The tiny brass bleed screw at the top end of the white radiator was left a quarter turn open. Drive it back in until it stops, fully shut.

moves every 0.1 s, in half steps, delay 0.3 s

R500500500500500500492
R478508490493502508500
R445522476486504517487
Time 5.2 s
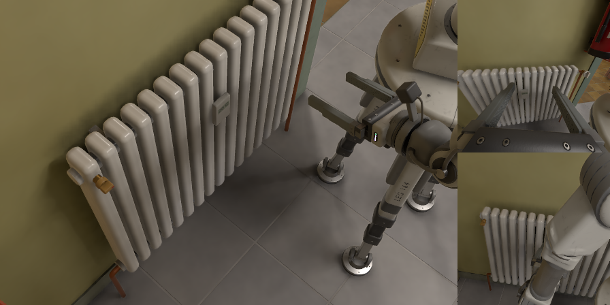C560 R547677389440530574579505561080e599576360

R405540460476506530500
R381550451471506539492
R367554446467506546500
R364556444466504548492
R359556444464502548500
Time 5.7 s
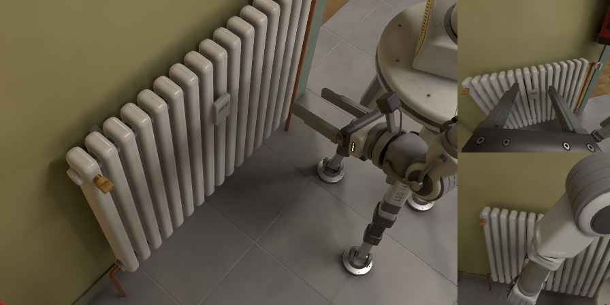C560 R535682384439530573579522557057e596581357

R361556445464502548491
R359554444460500551500
R359556441459500553492e446616486
R360556439458496554500
R363556441458496554500
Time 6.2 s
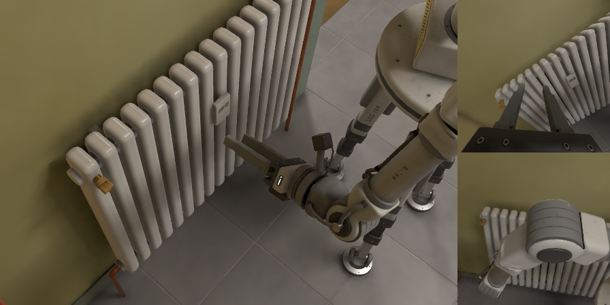C560 R503695371431524568564564542038e585602348

R371552444459494553500
R378548448459494548500
R392540460464494544500
R408532476468494537500
R429522492474494529500
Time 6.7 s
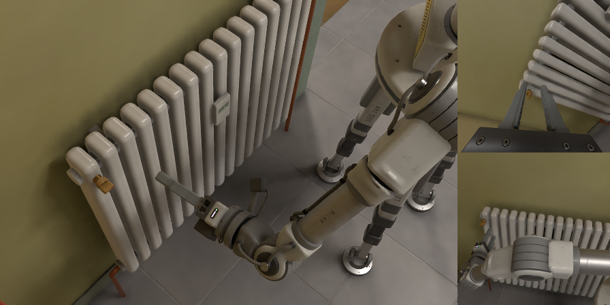C560 R471708358422514561529594516030e573633346

R459510500
R480504503
R495500502499498502500
hold
hold
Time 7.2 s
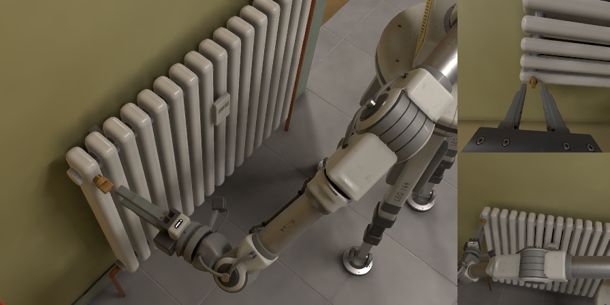C560 R454713354418507557506600496030e564658356

hold
R481502510
R462504518501498498490
R456504526
R466502520
R480502512
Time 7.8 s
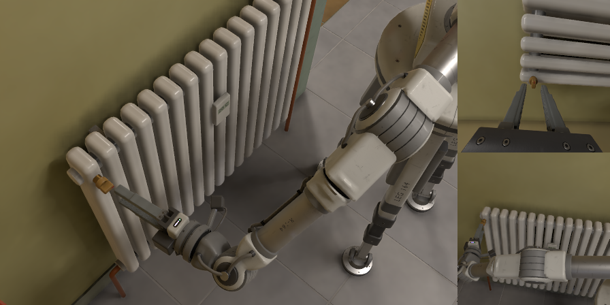C560 R453713354417507556505600496030e563658357

hold
hold
R502500501500500500480
hold
R500500500
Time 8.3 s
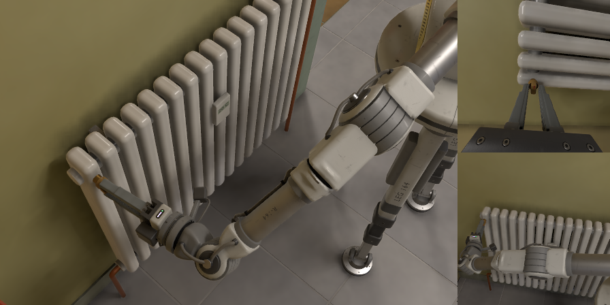C560 R446714358417507555506600497020e559663362

R500500500500500500500
R500500500505500496500
R500500500531498478500
R500500500563494457500
R500500500589492440500
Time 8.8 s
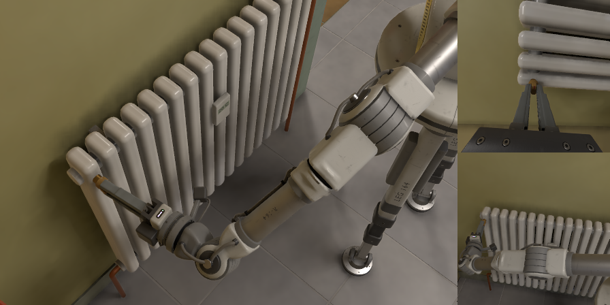C560 R446714358417506555506600497012e559664362

R500500500600492432500
R500500500601492431500
R500500500603490434500
R500500500596490439500
R500498500583490450500
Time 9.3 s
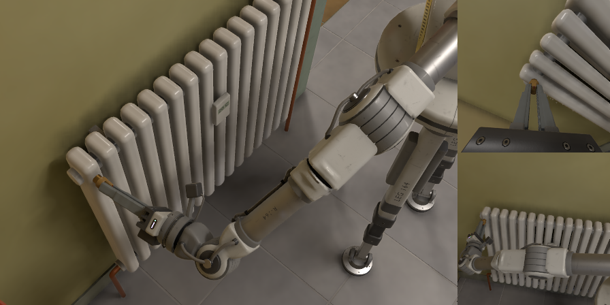C560 R446714358417508556537582544011e559663362

R500500500468502521500
hold
hold
hold
hold
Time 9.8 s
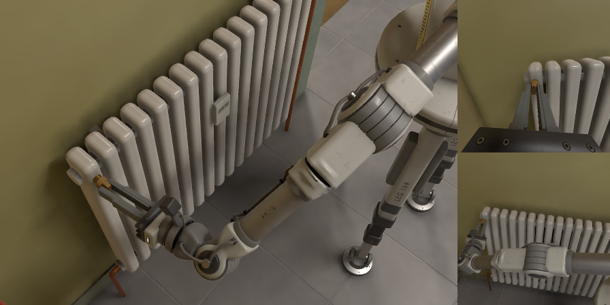C560 R446714359418508556556526578012e558663363

R500500500522496485500
R500500500544494470500
R500500500562492459500
R500500500561490461500
R500500500548490472500
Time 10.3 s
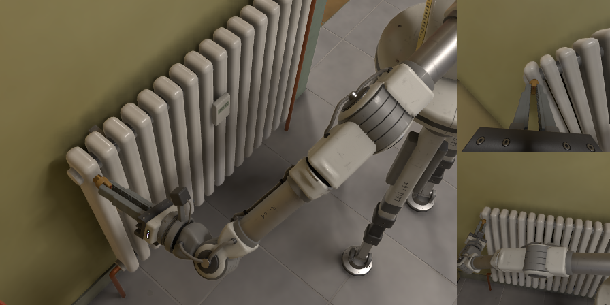C560 R446714359418509557554548570012e558662362

R500500500530492483500
R500500500517496491500
R501500498512496495500
R501500498512496495500
R500500500500500500500
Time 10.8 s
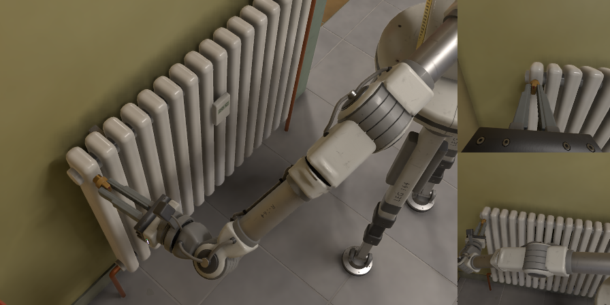C560 R446714359418510557557502582012e558662362

hold
hold
hold
hold
R500500500500500500500
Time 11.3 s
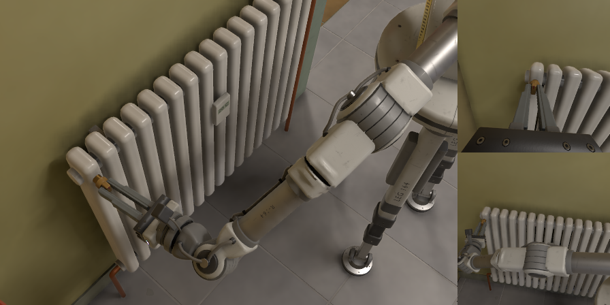C560 R446714359419510557558500582012e558663363

hold
hold
hold
hold
R500500500500498500518
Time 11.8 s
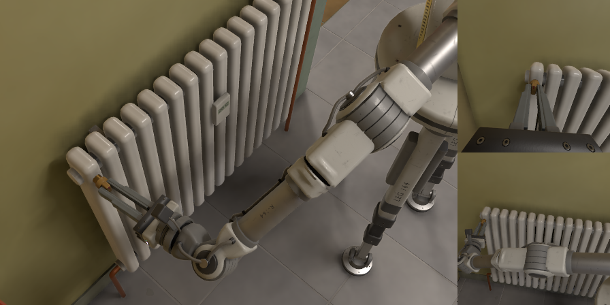C560 R446714359419510558558500581012e558664363

hold
hold
hold
R506498494
R519498486500498500500
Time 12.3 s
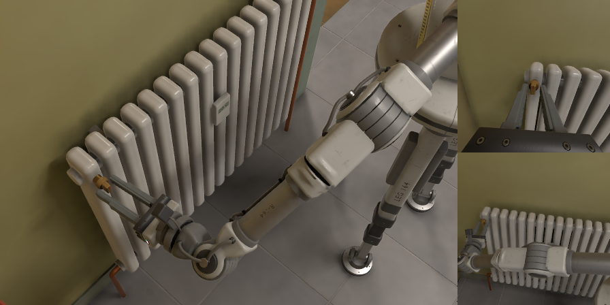C560 R446714359419510558558500582030e558663363

R540494470
R564492456
R572490449
R567492455
R545496468
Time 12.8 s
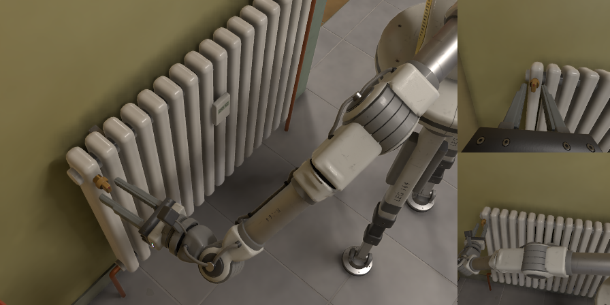C560 R449714356418510557557500582030e560659359

R523498483
hold
hold
hold
hold
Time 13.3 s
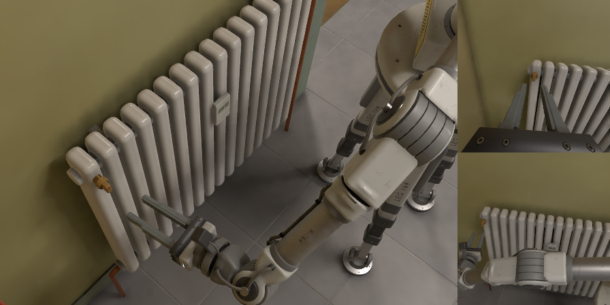C560 R462712347418510556557500582030e568652351

hold
hold
hold
hold
hold
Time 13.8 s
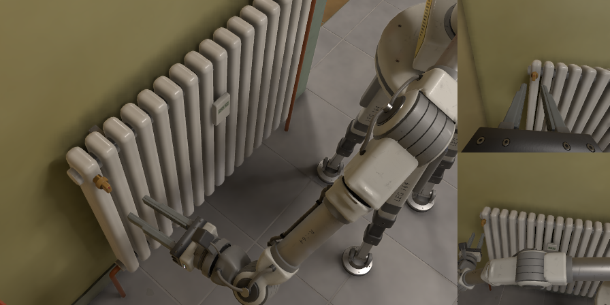C560 R462712347418510557557500582030e568652351

hold
hold
hold
hold
hold
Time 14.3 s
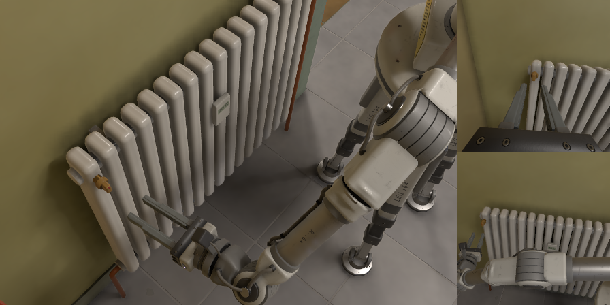C560 R462712347418510557557500582030e568652351

hold
hold
hold
hold
hold
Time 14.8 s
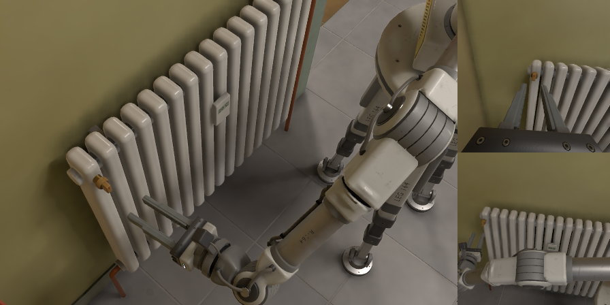C560 R462712347418510557557500582030e568652351

done
